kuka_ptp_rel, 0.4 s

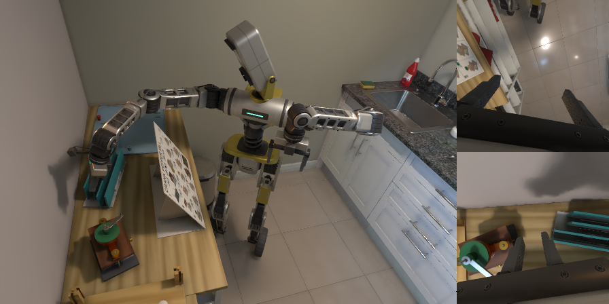R joints 104 45 -106 49 -96 78 52, 608 -486 218, 25 -28 -93, -75 -66 0, 31. L joints 131 44 -101 108 -57 98 -117, 365 171 343, 0 0 -100, 0 100 0, 110. Torso joints 479. Base. Camera 1174 135 1047, -74 -16 -66, -29 95 8

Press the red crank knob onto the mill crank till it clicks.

SET_base({forward 0.0, left 0.0, turn_left -2.72})
